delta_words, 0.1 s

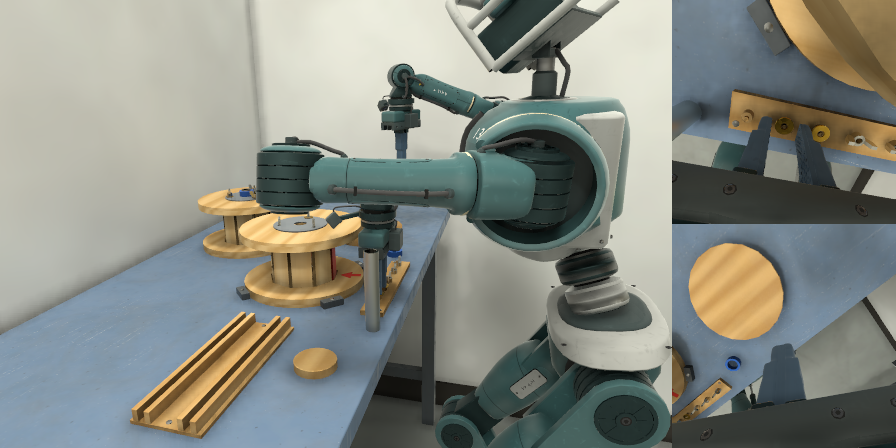R 169 205 1355, 0 100 0, 73 0 68, 0. L 66 385 895, -1 100 0, 32 0 95, 26. Base. Camera 424, -1 28 96, 100 5 0

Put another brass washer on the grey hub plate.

R right 0 L down 9
